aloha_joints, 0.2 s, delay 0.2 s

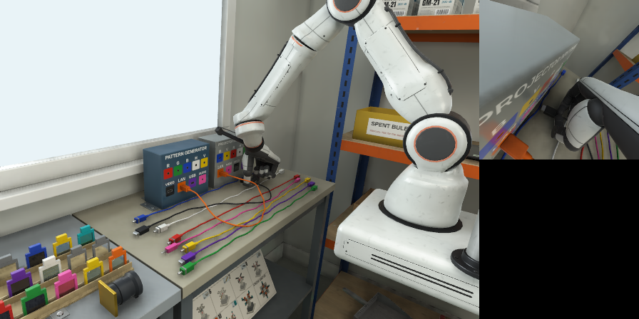R joints -3 32 115 -75 51 126, 599 -109 -4, 11 0 -99, 9 -100 1, 0, tips 24 56 154, 26 77 156, 9 61 96, -14 57 86, -30 57 77. Torso joints 486. Base. Camera 6 783 427, 56 -77 -30, -79 -60 6
[-0.045, 0.559, 2.007, -1.302, 0.886, 2.198, 0.00, 0.024, 0.056, 0.154, 0.026, 0.077, 0.156, 0.009, 0.061, 0.096, -0.014, 0.057, 0.086, -0.030, 0.057, 0.077, 0.486, 0.000, 0.000, 0.000]

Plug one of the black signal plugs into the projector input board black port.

[-0.047, 0.521, 2.029, -1.286, 0.897, 2.171, 0.00, 0.025, 0.060, 0.152, 0.027, 0.072, 0.154, 0.009, 0.062, 0.090, -0.015, 0.058, 0.080, -0.030, 0.058, 0.073, 0.486, 0.000, 0.000, 0.000]
